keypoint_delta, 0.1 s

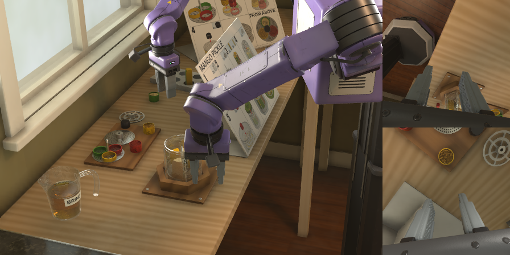R -93 805 1695, 4 100 3, -54 -1 84, 42. L 18 777 1184, 1 98 21, -100 -1 8, 46. Base. Camera 944, -1 48 88, 100 3 0

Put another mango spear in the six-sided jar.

R519505586486500492510500504 L500500500500500500500500500 B500500500
